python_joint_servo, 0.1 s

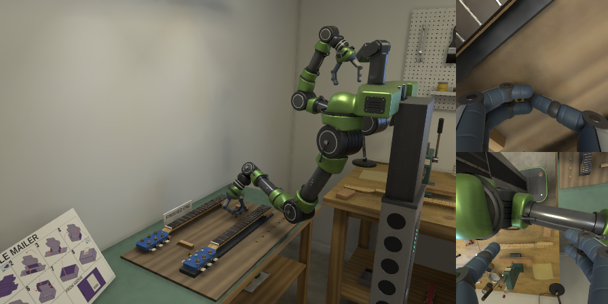R joints 14 93 114 9 104 -9, 222 -274 1547, -17 4 -98, 99 0 -17, 90, tips 0 -54 146, 12 53 147, -12 53 147. L joints -23 22 86 -41 -91 -115, 612 81 896, 4 5 -100, 66 75 6, 0, tips 0 8 129, 12 -8 130, -12 -6 130. Torso joints 636. Base. Camera -280 1441 1672, 54 -79 -27, -82 -57 1
right.servo_j([0.247, 1.616, 1.993, 0.162, 1.813, -0.151])
right.gripper.move(0.090)
right.move_thumb(0.000, -0.054, 0.146)
right.move_index(0.012, 0.053, 0.147)
right.move_middle(-0.012, 0.053, 0.147)
left.servo_j([-0.406, 0.391, 1.493, -0.718, -1.589, -2.012])
left.gripper.move(0.000)
left.move_thumb(0.000, 0.008, 0.129)
left.move_index(0.012, -0.008, 0.130)
left.move_middle(-0.012, -0.006, 0.130)
torso.move(0.636)
base.move(0.000, 0.000, 0.000)

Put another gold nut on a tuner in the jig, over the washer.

left.servo_j([-0.439, 0.400, 1.461, -0.691, -1.511, -2.057])
left.gripper.move(0.022)
left.move_thumb(0.000, 0.021, 0.129)
left.move_index(0.012, -0.020, 0.130)
left.move_middle(-0.012, -0.020, 0.130)
